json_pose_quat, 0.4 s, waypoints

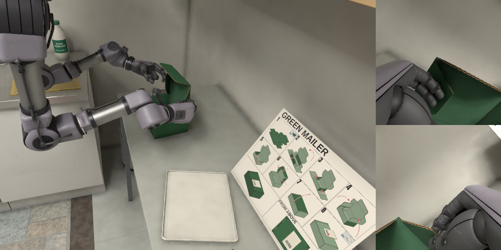R 513 -131 176, 52 80 -31, 84 -55 0, 0, tips 15 41 125, 21 55 125, 5 54 125, -12 43 56, -28 40 50. L 491 89 176, 14 -92 -37, -99 -16 1, 44, tips 15 -18 124, 23 -79 125, 5 -75 126, -11 -40 66, -27 -38 59. Base. Camera 51 -904 722, 43 69 -59, 87 -49 7
{"right": {"position": [0.513, -0.131, 0.176], "rotation": [0.280, -0.710, -0.386, -0.518], "gripper": 0.000, "thumb": [0.015, 0.041, 0.125], "index": [0.021, 0.055, 0.125], "middle": [0.005, 0.054, 0.125], "ring": [-0.012, 0.043, 0.056], "little": [-0.028, 0.040, 0.050]}, "left": {"position": [0.491, 0.089, 0.176], "rotation": [0.367, 0.632, -0.536, 0.422], "gripper": 0.044, "thumb": [0.015, -0.018, 0.124], "index": [0.023, -0.079, 0.125], "middle": [0.005, -0.075, 0.126], "ring": [-0.011, -0.040, 0.066], "little": [-0.027, -0.038, 0.059]}, "base": [0.000, 0.000, 0.000]}

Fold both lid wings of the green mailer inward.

{"right": {"position": [0.519, -0.138, 0.176], "rotation": [0.288, -0.704, -0.397, -0.514], "thumb": [0.016, 0.059, 0.118], "index": [0.020, 0.047, 0.122], "middle": [0.005, 0.046, 0.121], "little": [-0.027, 0.040, 0.051]}, "left": {"position": [0.506, 0.151, 0.176], "rotation": [0.375, 0.602, -0.588, 0.388], "gripper": 0.043, "index": [0.023, -0.076, 0.126], "middle": [0.005, -0.075, 0.125], "ring": [-0.012, -0.040, 0.066]}}
